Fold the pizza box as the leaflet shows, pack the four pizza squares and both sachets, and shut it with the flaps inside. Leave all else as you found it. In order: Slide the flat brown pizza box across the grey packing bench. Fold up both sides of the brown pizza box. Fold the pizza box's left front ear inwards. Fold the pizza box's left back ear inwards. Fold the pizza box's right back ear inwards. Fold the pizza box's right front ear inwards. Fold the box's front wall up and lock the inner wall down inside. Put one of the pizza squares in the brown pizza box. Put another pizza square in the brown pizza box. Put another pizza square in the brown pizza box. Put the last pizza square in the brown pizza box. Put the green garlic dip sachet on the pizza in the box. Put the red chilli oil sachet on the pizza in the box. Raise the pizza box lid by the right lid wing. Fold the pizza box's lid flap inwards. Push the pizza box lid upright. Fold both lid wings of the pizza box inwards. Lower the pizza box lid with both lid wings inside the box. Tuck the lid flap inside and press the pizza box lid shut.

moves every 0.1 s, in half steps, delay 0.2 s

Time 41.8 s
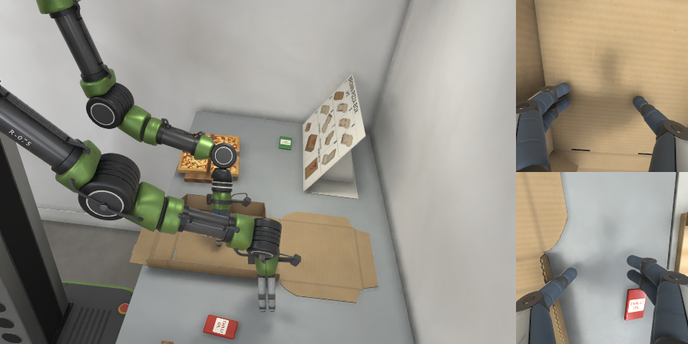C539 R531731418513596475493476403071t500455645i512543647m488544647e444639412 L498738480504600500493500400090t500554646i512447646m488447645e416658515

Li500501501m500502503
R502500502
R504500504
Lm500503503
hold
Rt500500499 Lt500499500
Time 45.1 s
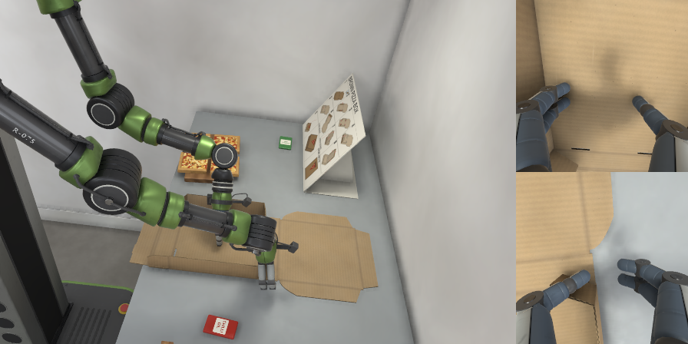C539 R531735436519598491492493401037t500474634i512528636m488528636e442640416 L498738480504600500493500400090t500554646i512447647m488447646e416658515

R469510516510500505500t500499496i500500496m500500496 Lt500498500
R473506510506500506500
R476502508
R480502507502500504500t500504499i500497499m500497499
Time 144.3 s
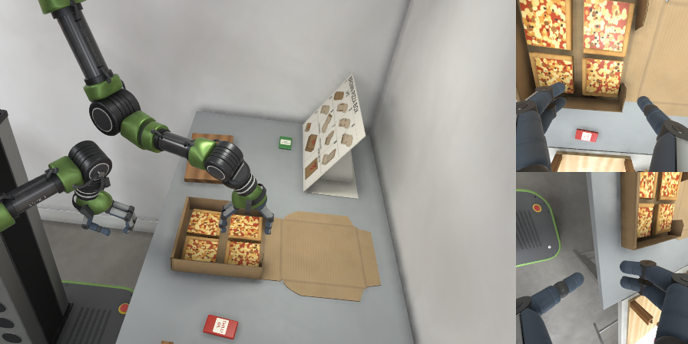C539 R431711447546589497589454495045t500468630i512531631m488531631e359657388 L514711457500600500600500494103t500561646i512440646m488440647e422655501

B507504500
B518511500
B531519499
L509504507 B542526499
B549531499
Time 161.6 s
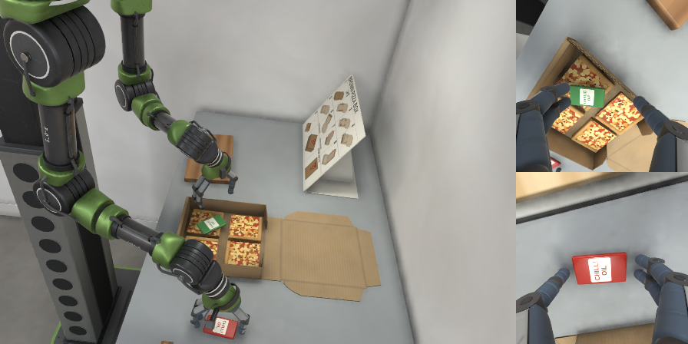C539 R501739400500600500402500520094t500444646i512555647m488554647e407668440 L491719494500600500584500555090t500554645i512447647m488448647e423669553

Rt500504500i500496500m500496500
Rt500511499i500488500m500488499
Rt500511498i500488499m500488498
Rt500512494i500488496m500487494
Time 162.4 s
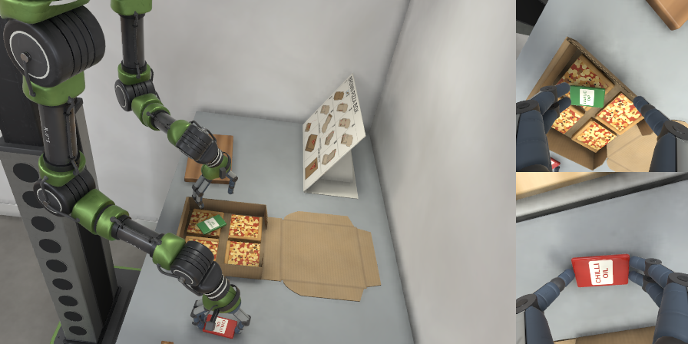C539 R501740400500600500402500520075t500453642i512545642m488545644e407668440 L491719494500600500584500555090t500554645i512447647m488448647e423669553

Ri500497502
hold
hold
R498490500
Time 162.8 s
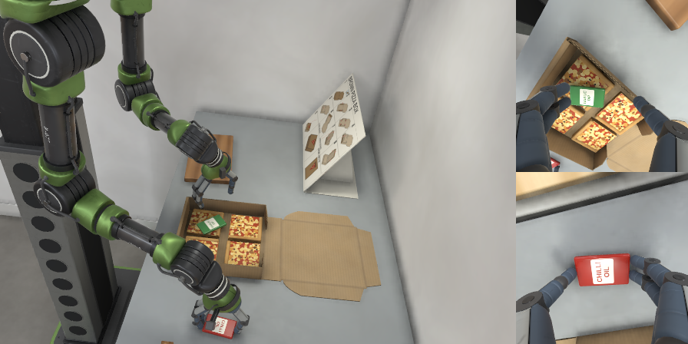C539 R501739400500600500402500520074t500455645i512547646m488546645e407668440 L491719494500600500584500555090t500554645i512447647m488448647e423669553

R498476500
R498454500
R498436504
R501414516500494500500
R505400536500486500500
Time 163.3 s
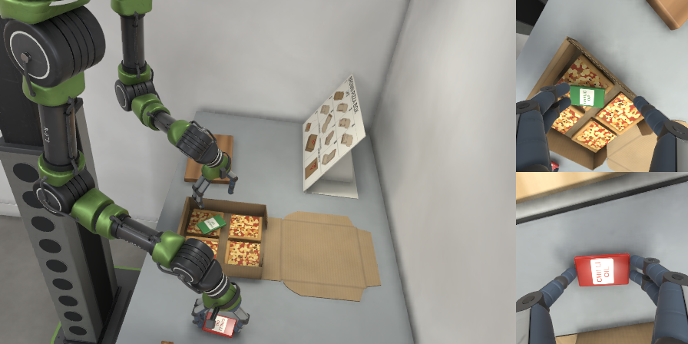C539 R501735400500600500402500520074t500455645i512547646m488546645e406668440 L491719494500600500584500555090t500554645i512447647m488448647e423669553

R509402572500470500500
R514414607500454500500
R518434633502442500500
R521452643502438500500
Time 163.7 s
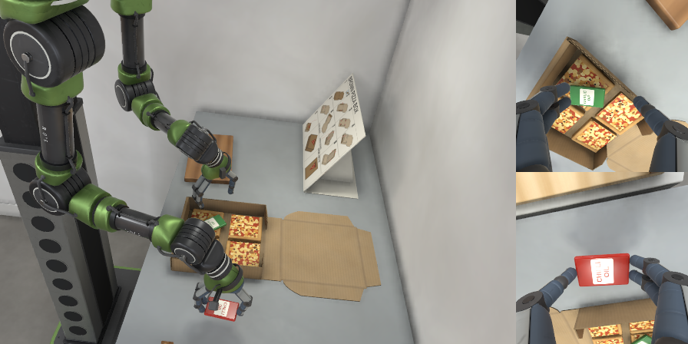C539 R502721406500600500401500511074t500455645i512547646m488546645e404668439 L491719494500600500584500555090t500554645i512447647m488448647e423669553

R521476647502436500500
R523498647502436500500
R523522647502436500500
R521540643502438500500
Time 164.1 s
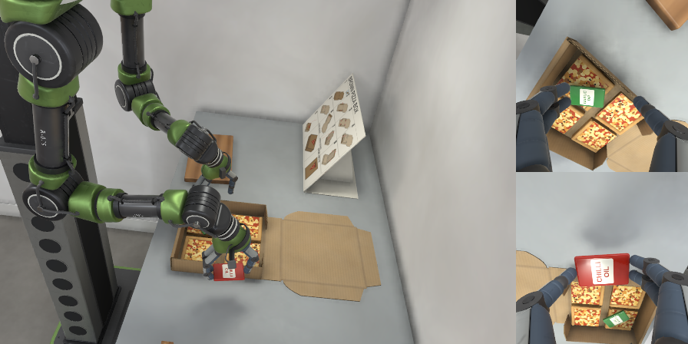C539 R506713429500600499403500477074t500455645i512547646m488546645e404668433 L491719494500600500584500555090t500554645i512447647m488448647e423669553

R518552631502444500500
R516560611502452500500
R510562576502468500500
R505562542
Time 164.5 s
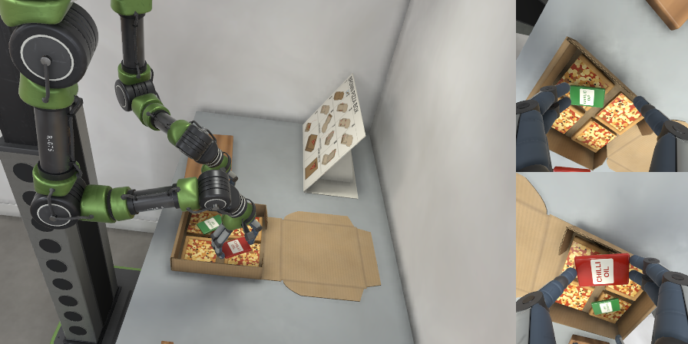C539 R509719450500600499415499447074t500455645i512547646m488546645e410669430 L491719494500600500584500555090t500554645i512447647m488448647e423669553

R501554516
R498546504502498500500
R498538502
R498534500
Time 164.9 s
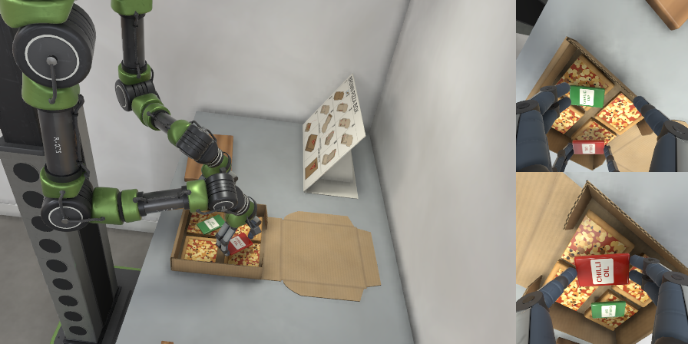C539 R510729458500600500421500438074t500455645i512547646m488546645e412669429 L491719494500600500584500555090t500554645i512447647m488448647e423669553

R498524500
Rt500504500i500499500m500495500
R498504500t500501500m500498500
Rt500499501i500501500m500501501
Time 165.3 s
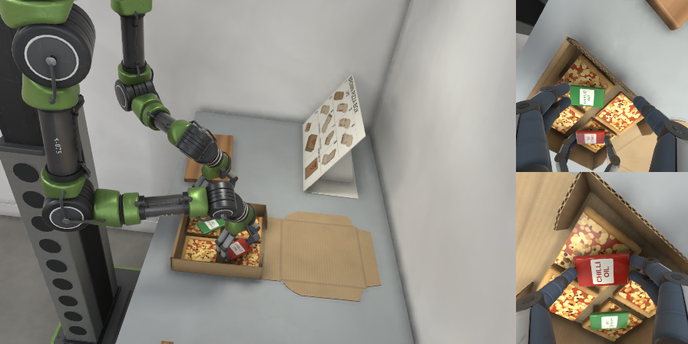C539 R510734458500600500422500438074t500455645i512547646m488546645e413669430 L491719494500600500584500555090t500554645i512447647m488448647e423669553

Rt500498501i500502500m500502501
Rt500497501i500504500m500503501
Rt500496500i500505500m500504500
Rt500493500i500507500m500506500
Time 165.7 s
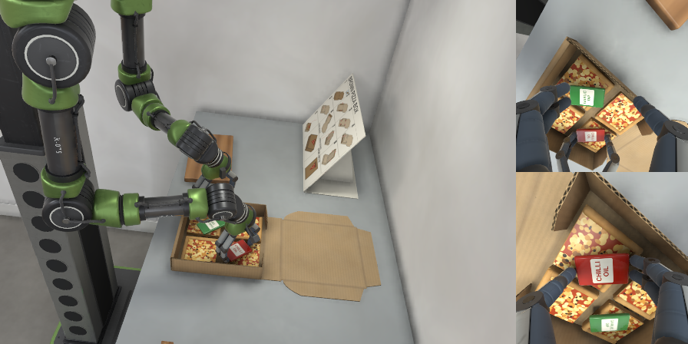C539 R510734458500600500422500438078t500453646i512548646m488547646e412669430 L491719494500600500584500555090t500554645i512447647m488448647e423669553

hold
Rt500497500m500503500
Ri500501500
Ri500498500
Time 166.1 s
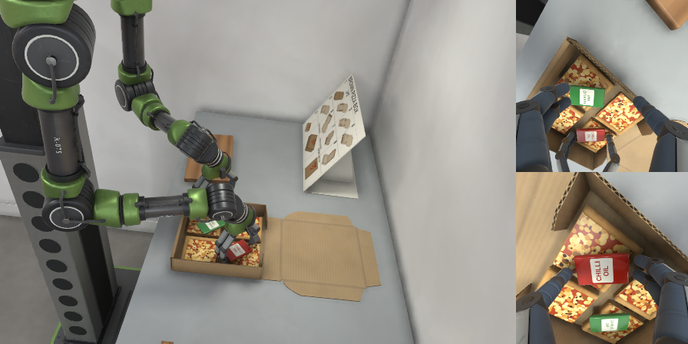C539 R510734458500600500422500438090t500446646i512554647m488553646e412669430 L491719494500600500584500555090t500554645i512447647m488448647e423669553

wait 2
R510488499t500502500i500498500m500497500 L517502513490468495500t500496501i500502500m500502500
R522476500500498500500t500506500i500495500m500494500 L536506525477434490500t500490501i500507501m500506501
R534466498502496500500t500502500i500497500m500497500 L551508536465406487500t500497500i500502500m500502500
R540464497t500509500i500492501m500493501 L553508538459396487500t500487499i500510500m500510500
R544464493502496500500t500500499i500499500m500499500 L549506537455394491500t500498500i500502500m500502500
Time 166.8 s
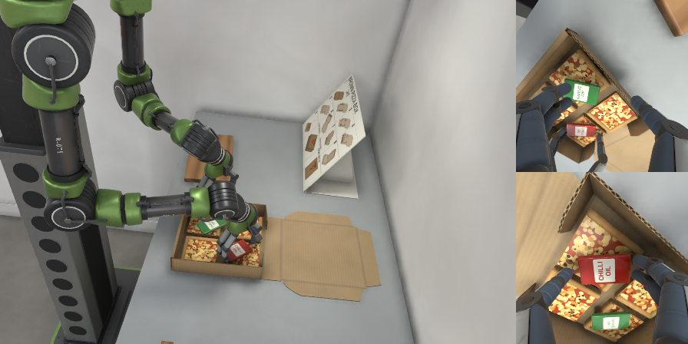C539 R513732458500600500422500437083t500450646i512550646m488549646e415670430 L496720497505599491566504575080t500548646i512451647m488451647e422669552

R545464491502494500500t500499500 L545504533454394495500t500497498i500505499m500504499
R549466486502494500500t500498500i500501500m500501500 L538500529452394502500t500496499i500503500m500503500
R549468482504494500500t500501500 L534498526450394506500t500489498i500508500m500508500
R551470480504494500500t500506500i500496500m500496500 L532496522451396510500t500498498i500503498m500503498
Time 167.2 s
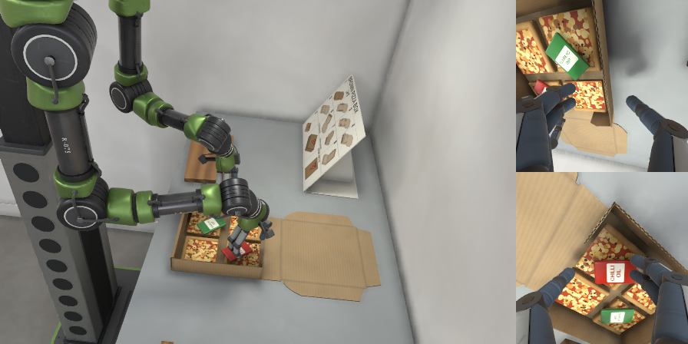C539 R520726456500600502424501435080t500451646i512548647m488548647e422670432 L504721502519594473515525596069t500543644i512456646m488456647e420669550

R551474478504494498500t500503500i500497500m500497500 L528496520449396514500t500493499i500507499m500507499
R550478476504492498500t500506500i500495500m500495500 L523496516447398520500t500504497i500499496m500499496
R550484472504492498500t500512499i500490500m500490500 L519494513445398522500t500501493i500501493m500501493
R550486468504492496500t500502500i500498500m500498500 L515494509446400528500t500502493i500500493m500500493
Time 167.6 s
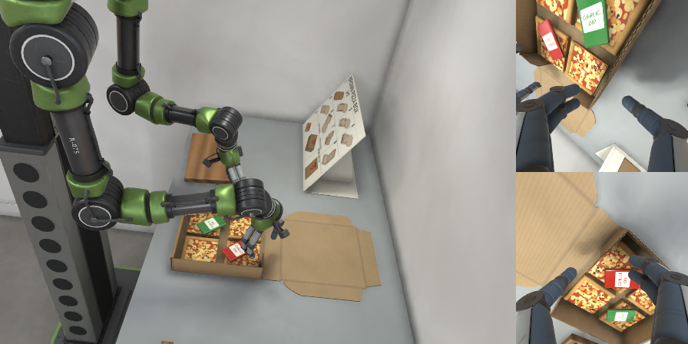C539 R528723454500600504426502433074t500455646i512546647m488545647e428670432 L508720505531587463466547582057t500536643i512462645m488462645e419669548

R550490466506492496500t500505499i500496500m500496500 L512492505448400530500t500498493i500502493m500502493
R550494464506492496500t500497500i500501500m500502500 L512494501450402534500t500497494i500503493m500504493
R550496464506490496500t500505499i500495500m500496500 L510494497451402538500t500495498i500503499m500504499
R549502462506490496500t500498498i500501499m500501499 L510494493453402542500t500486495i500510498m500510498
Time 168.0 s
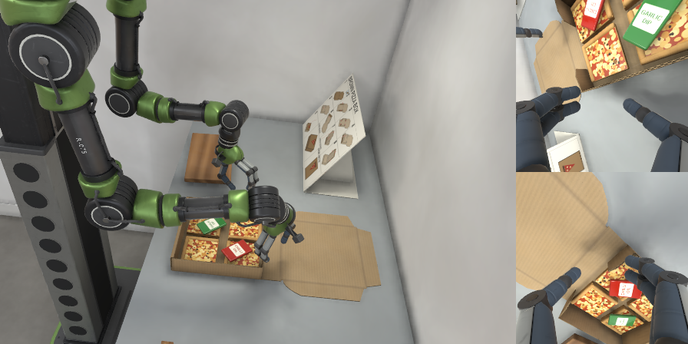C539 R537720448502600507429506429061t500462645i512540647m488540647e437669432 L512719506543580458421556527054t500536634i512465635m488465636e418669545

R549504462508490493500t500507498i500495499m500495499 L507496491455400543500t500496497i500504496m500504496
R549506460508490493500t500496496i500502495m500502495 L509498487461400547500m500501495
R549508460508488493500t500499493i500500493m500500493 L511502487465400549500t500502499i500499497m500499497
R547512460507488491500t500498493i500501493m500500493 L513506483472400552500i500501499m500501499
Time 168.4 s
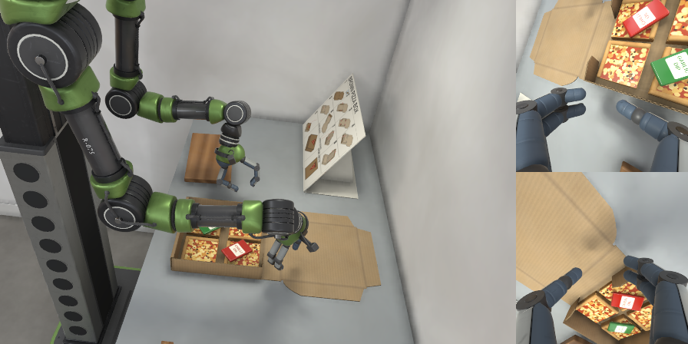C539 R545721442504599511434511426056t500464643i512537645m488537645e445667430 L514718505546581463412535467041t500529630i512471631m488471631e418669544

R549516460507488491500t500501500i500500499m500499500 L517510483478398554500t500497500i500504500m500504500
R547518462509488491500t500512497i500491498m500491498 L523516480486398553500t500496498i500503499m500503499
R547520462509486491500t500503497i500497497m500498497 L529520480496398552500t500497500i500503500m500503500
R548520464511486489500t500506497i500495498m500495498 L537530479506398552500t500497499i500502499m500503499
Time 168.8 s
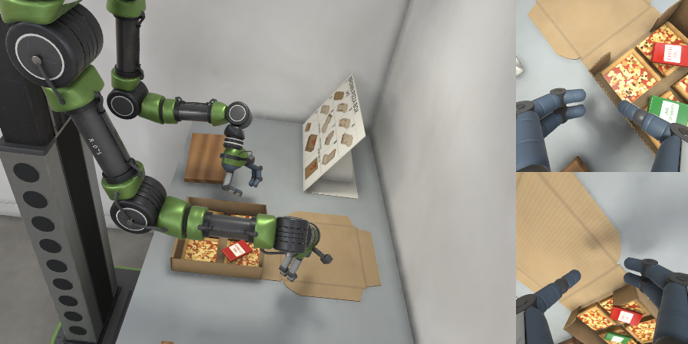C539 R554724436507599515440516422054t500465638i512536640m488536640e454665427 L517720502538589476439505421037t500527629i512473630m488473630e421669544

R546522467511486489500t500496496i500502496m500503496 L541536479512404549500t500493497i500506498m500506498
R546522469511486487500t500498500i500501500m500501500 L531546484511430535500t500499500i500501500m500501500
R542524471509486487500t500506497i500495498m500495498 L517554491507460520500t500495498i500504499m500504499
R540524475509486487500t500500497i500499496m500499496 L504556498t500500502i500502501m500502501
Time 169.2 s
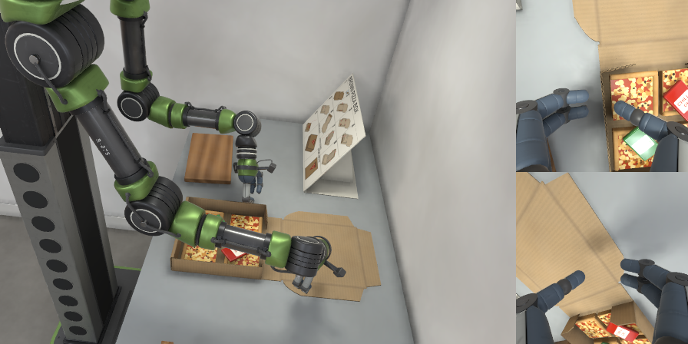C539 R561727431511597522447525419049t500467634i512533636m488533636e463661423 L523726499520598496486499401028t500522627i512477629m488477629e430670542

R535522479509486489500t500506497i500495498m500495498 L498552502t500498500i500502500m500502500
R525514486t500497497i500502496m500502496 L496536502t500492497i500507498m500507498
R514506493504494496500t500504496i500496496m500496496 Lt500497501i500504501m500504501
Rt500497499i500502497m500501497 L498506500t500498502m500503501
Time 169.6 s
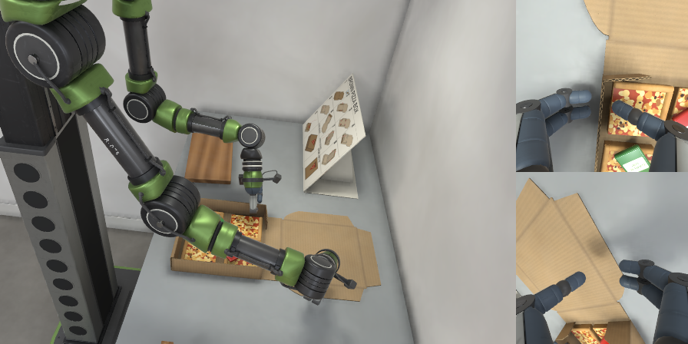C539 R567731427514595528454531417042t500471631i512530634m488530634e471657419 L523734499517599499493500400025t500521628i512479629m488479630e432670542

Lt500499503i500503502m500503502
Lt500497502i500504501m500504501
Lt500496500i500505500m500505500
Rt500499500m500501500 Lt500495500i500505500m500505500
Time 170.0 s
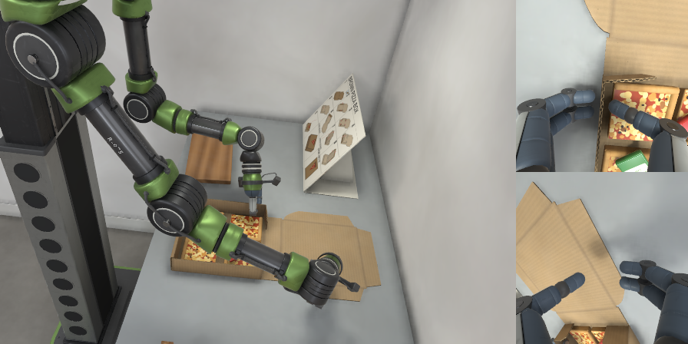C539 R569732427515595529456533416045t500469629i512531630m488530630e474654418 L523735499517599499493500400014t500516629i512484631m488485631e432670542

Lt500495500i500505500m500505500
Lt500495500i500505500m500505500
Lt500495500i500505500m500505500
Lt500495500i500505500m500505500
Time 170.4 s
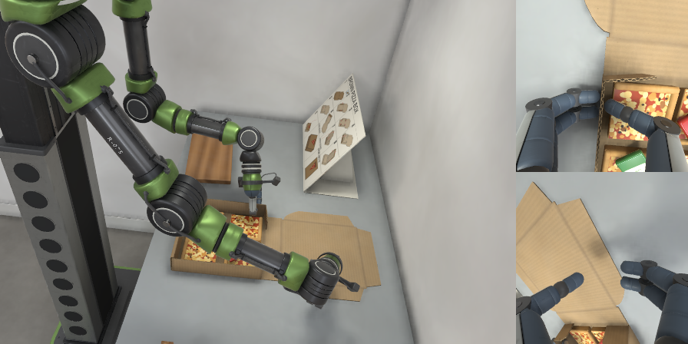C539 R569732427515595529456532416046t500468629i512531630m488531630e474654418 L523736499517599499493500400003t500510629i512490631m488490631e432670542

Lt500494496i500505497m500505497
Lt500487489i500510492m500510492
Lt500481482i500515488m500515488
Lt500483484i500515490m500515490
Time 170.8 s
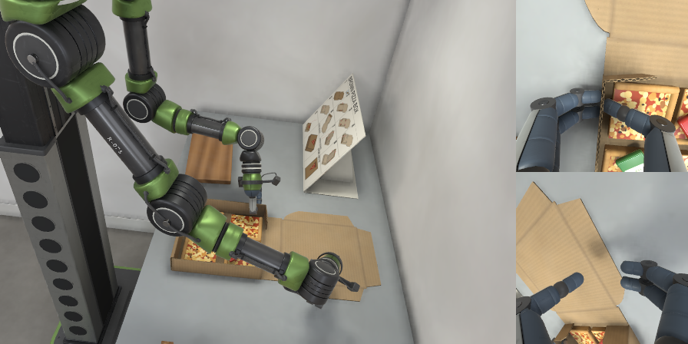C539 R569732427515595529456532416046t500468629i512531630m488531630e474654418 L523736499517599499493500400000t500507629i512492630m488493630e432670542

Lt500482485i500516490m500516490
hold
hold
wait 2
R496496502 L496496500
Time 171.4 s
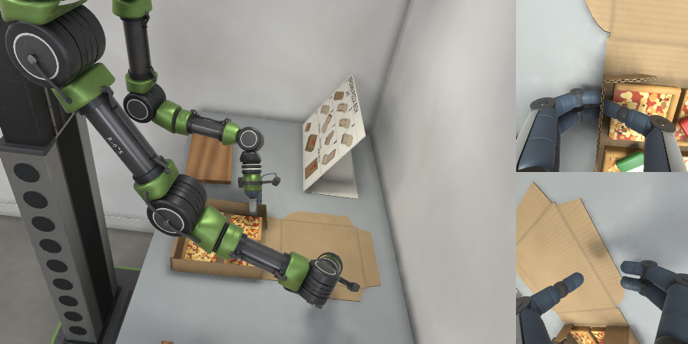C539 R569732427515595529456532416046t500468629i512531630m488531630e474654418 L523736499517599499493500400000t500507628i512492630m488493630e432670542

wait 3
L498496500
hold
hold
L496488500498500494500
L492478501497500490500
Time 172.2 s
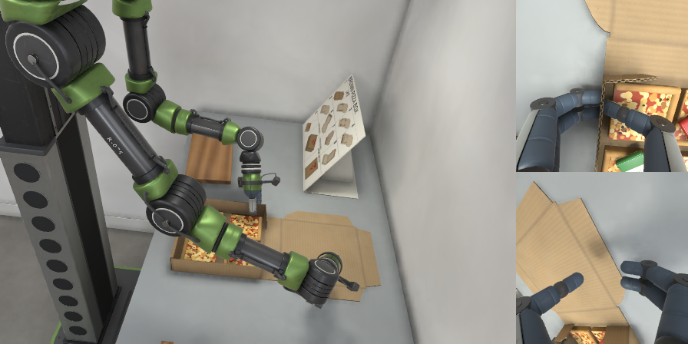C539 R568731427515595529456532416046t500468629i512531630m488531630e474654418 L523736499517599499493500400000t500507628i512492630m488493630e432670542

L488466501499500484500
L486458501499500480500
L484452501498500476500
L484450501496500474500
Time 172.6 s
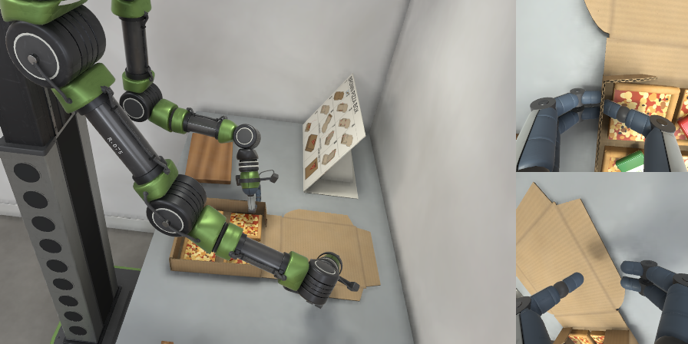C539 R568731427515595529456532416046t500468629i512531630m488531630e474654418 L522732499524597499494501400000t500507628i512492630m488493630e427670543

L484454501496500476500
R498500502 L484460501496500478500
R498512506 L488472501
R499526510
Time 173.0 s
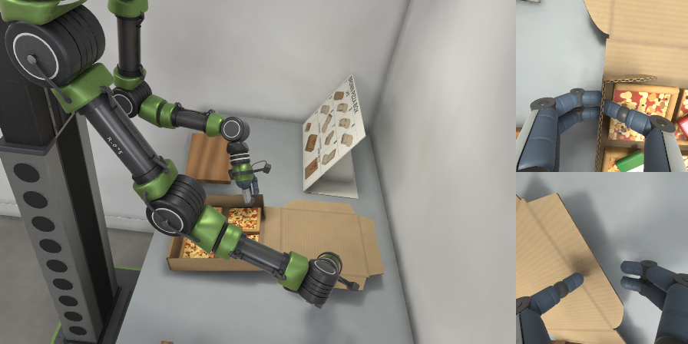C539 R568731427515595529456532416046t500468629i512531630m488531630e474654418 L520725499536593498494500400000t500507628i512492630m488492630e419669546

R499528520
R500520530500498500500
R499510540500494500500 L498496500498502498500
R499500546500492500500
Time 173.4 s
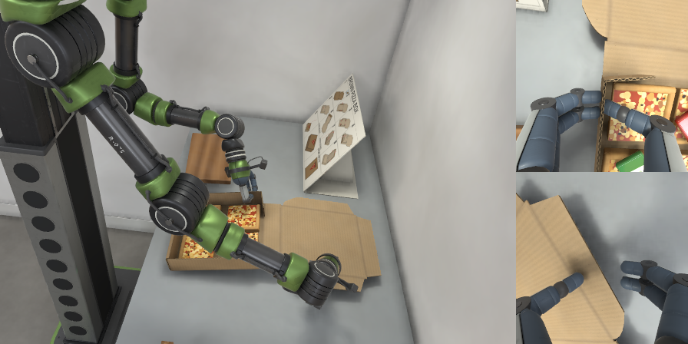C539 R568735429515595529456533416046t500468629i512531630m488531630e476653418 L519723499539592498494500400000t500507628i512492630m488492630e417669547

R497496544500488500500
R497496536500486498500 L498498502
R496496522500486498500 L502504500498500502500
R495498512500488496500i500499500 L506514500499500508500
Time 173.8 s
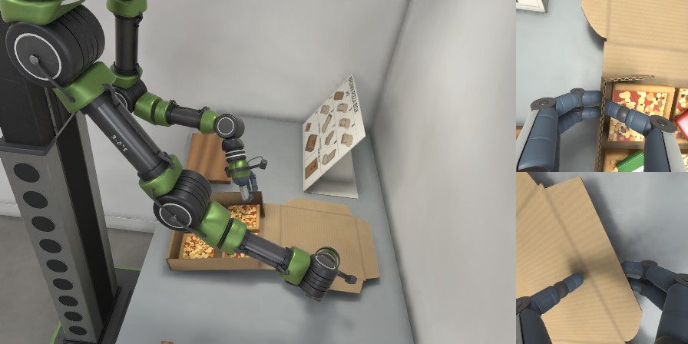C539 R569736436513595530461533414047t500468629i512532630m488531630e477652420 L519723499539592498494500400000t500507628i512492631m488492630e417669547

R494500506500488496500 L510524499499500514500t500483486i500516489
R494502502500490496500i500498500 L512532499499500518500
R494504502500490494500 L512534499499500520500
R494504502497494492500i500498500 L510534499499502520500
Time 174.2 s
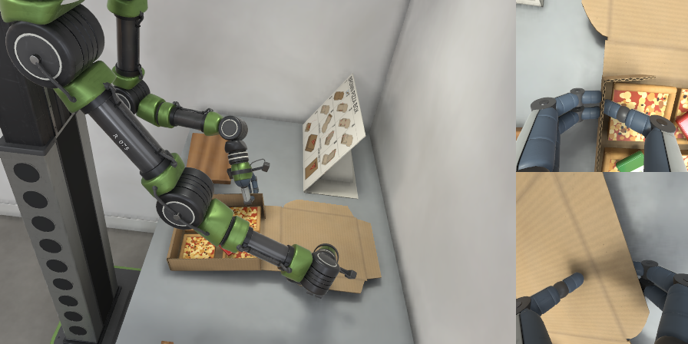C539 R568736438513594531467533412047t500468629i512532631m488532630e478652421 L521726499535594498494500400000t500507628i512492630m488492630e419669546

R494504502498496494500i500499500 L508532499499502520500
Rm500498500 L506530500499502518500
Ri500501500m500497500 L504524500501500516500
R496498502500500500500 L504522498501500512500t500487490i500513492m500512492
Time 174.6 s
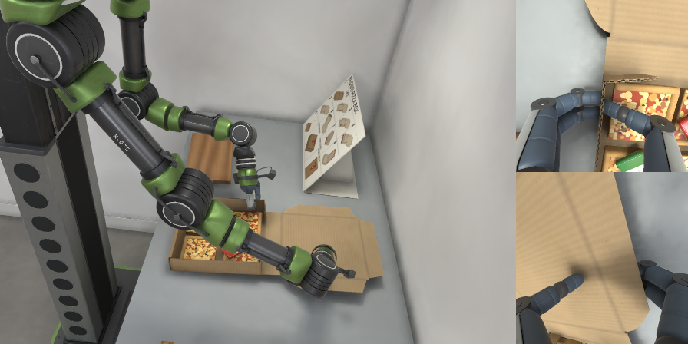C539 R568737438515594530472534410047t500468629i512530631m488533631e478652420 L522732499523597498494499400000t500507628i512492630m488493630e428670543

L502514498503500508500t500495497i500505498m500505498
Rm500496499 Lt500501500i500499500m500499500
Rt500500501m500495499 L498500500500500502500t500502500i500498500m500498500
Lt500503500i500497500m500497500
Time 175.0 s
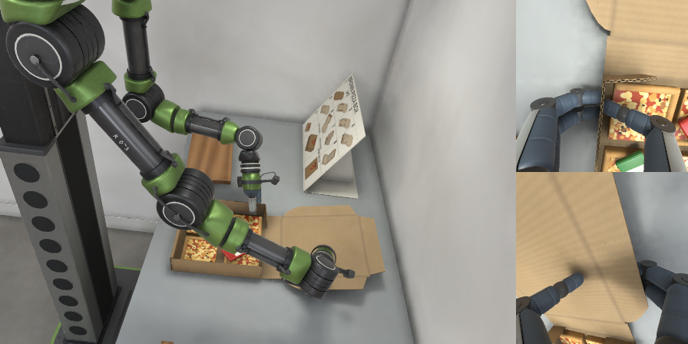C539 R568737438515594531472534410047t500468629i512531631m488533631e478652420 L523735499518598499494500400000t500508629i512492631m488492631e432670542

Rm500495499 Lt500504499i500497499m500497499
Lt500512500i500488499m500488499
Ri500499500m500499500 Lt500511501i500487499m500487499
Rt500504498i500497499m500498499 Lt500509501i500491500m500491500
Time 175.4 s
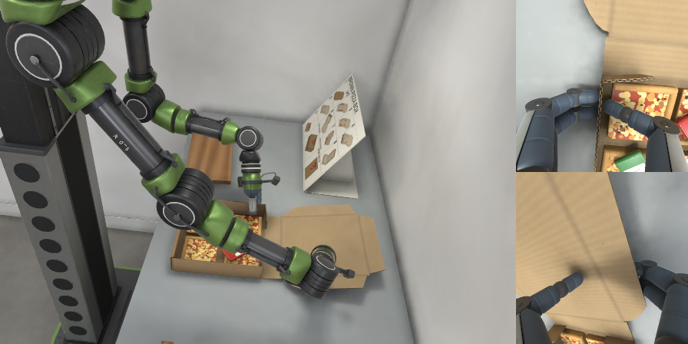C539 R568737438515594531472534410047t500467630i512531631m488531631e478652420 L523735499517598499494500400010t500513628i512486630m488486630e432670542

Li500498501m500497501
Rt500505498i500496499m500497499 L498496500t500504501i500498501m500498501
Rt500502499 L498476500t500503500i500499500
R498496500t500501500i500499500 L502454502498498500500t500504500i500497500m500497500
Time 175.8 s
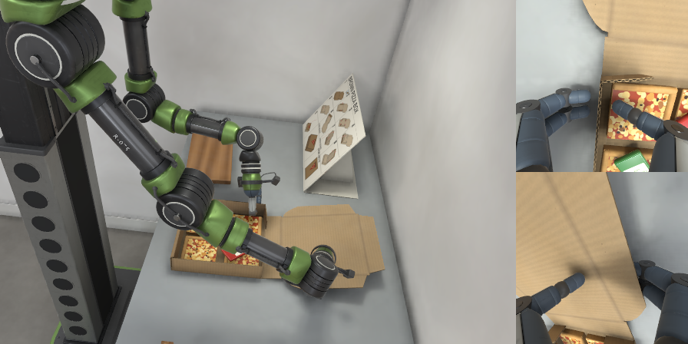C539 R568737438515594531472534410042t500470628i512528630m488531631e478652420 L523735499517598499494500400028t500522629i512478631m488477631e432670542

Rt500499501m500498500 L525444512492494499500
Ri500501501m500499500 L552450522484486499500t500503500i500497500m500497500
L583464534474480498500
L603478541468474496500t500503500i500497500m500497500
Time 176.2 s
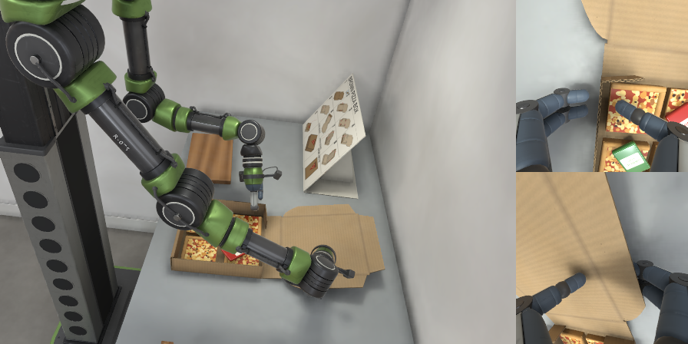C539 R568737438515594531472534410041t500470629i512527630m488530631e478652420 L526728500518598496497496400035t500526629i512475631m488475631e433670542

Rt500499500 L615488540464472495500
L619496533464470495500t500503500i500497500m500497500
Ri500501500 L620502521462468495500
L619510511462468495500t500503500i500497500m500497500
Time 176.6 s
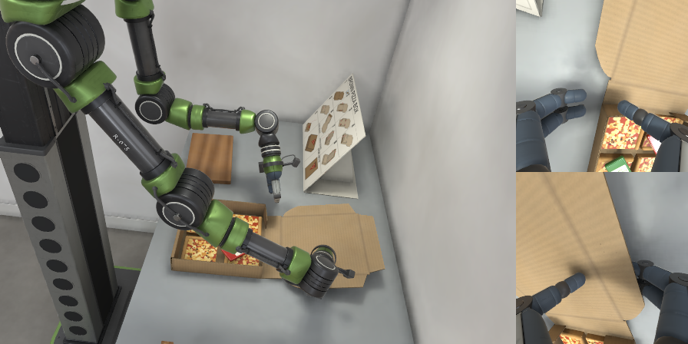C539 R568737438515594531472534410042t500470629i512528630m488530631e478652420 L544725505521596480511478403041t500529630i512472631m488472631e444669541

L618514501461468493500
L612516498464470495500
Rm500500499 L582512498474478496500
L544506499486486497500
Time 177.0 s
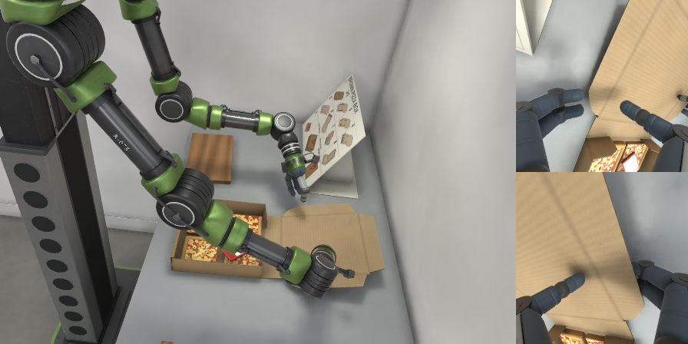C539 R568737438515594531472534410043t500470629i512529630m488530631e478652420 L563727506528589465526458413046t500532629i512469631m488469631e458666542

hold
L500498500
hold
hold
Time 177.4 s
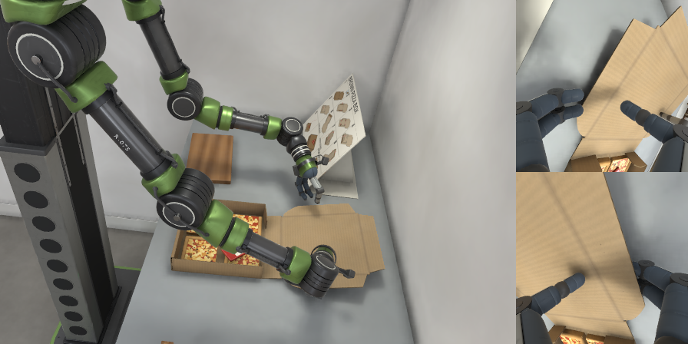C539 R568737438515594531472534410043t500470629i512529630m488531631e478652420 L569728506531587461531452418046t500532629i512469631m488469631e463665542

hold
hold
L498500500
hold
L498500498
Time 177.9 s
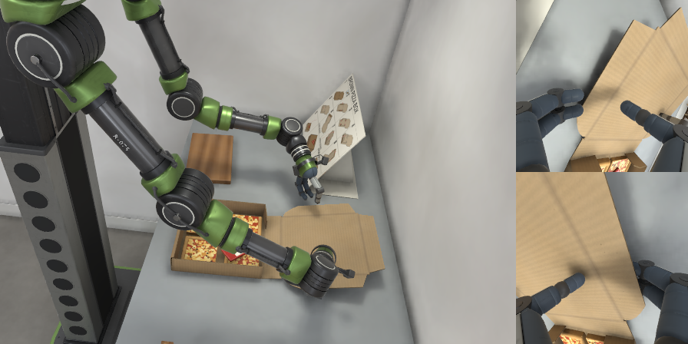C539 R568737438515594531472534410043t500470629i512529630m488531631e478652420 L569728506531587461531452418046t500532629i512469631m488469631e463665542

hold
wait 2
L496516504498500498500
L495532508496498498500
L494546506
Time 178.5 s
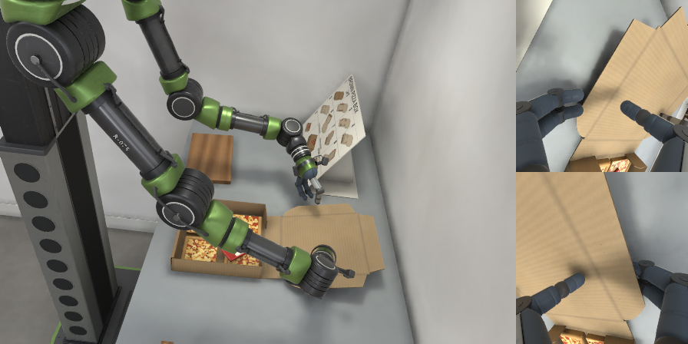C539 R568737438515594531472534410043t500470629i512529630m488531631e478652420 L569729506531587461531452418046t500532629i512469631m488469631e463665542

L496546500
L497536488
L496522478
L496510466
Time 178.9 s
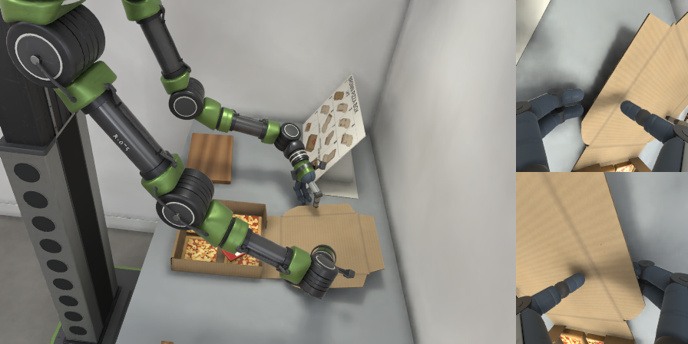C539 R568737438515594531472534410043t500470629i512529630m488531631e478652420 L569735506532586460531450419046t500532629i512469631m488469631e465664542

L495502456
L494498452
L495496454
L496492468
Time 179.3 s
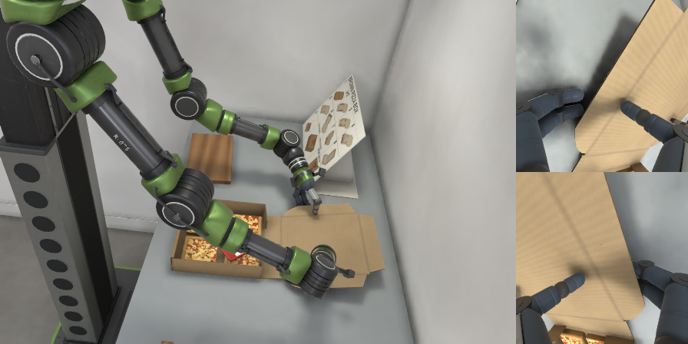C539 R568737438515594531472534410043t500470629i512529630m488531631e478652420 L569738501532586460531450419046t500532629i512469631m488469631e466664540

R498498502498498498500 L497490482504502500500
R494504506489484493500 L493492490512514503500
R491512511479468486500 L492498495520528505500m500503499
R491518511465466485500 L490502495526540504500
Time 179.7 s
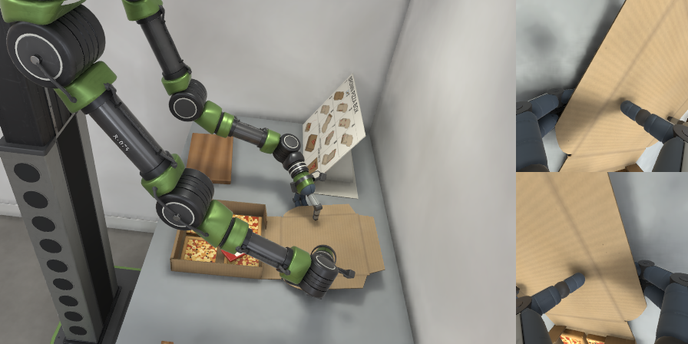C539 R568737437516594531472534410044t500470629i512529630m488533631e478652421 L568737496532586460530451418047t500532629i512469631m488466631e465664539

R495522508451472490500 L490506495529546506500m500504499
R496524506439482494500 L490508497533546506500m500505499
R500522504435490495500 L492508497536540505500
R498516502450494496500t500500501i500497498m500497499 L494508498544530501500
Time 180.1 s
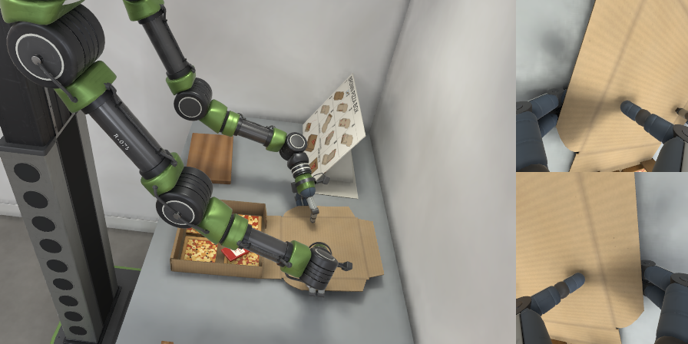C539 R567740438518597516490518402045t500470628i512531631m488532631e476654425 L566738495522592467513463408048t500532629i512468631m488467631e473661538

Rt500501501m500496499 L498508498552518496500i500502499m500504499
R498504500484498499500t500502502i500494497m500495499 L502510498556510494500
Rt500501502m500496499 L504510498554504492500i500503498
Rt500500502m500497499 L504506500542504493500m500501500
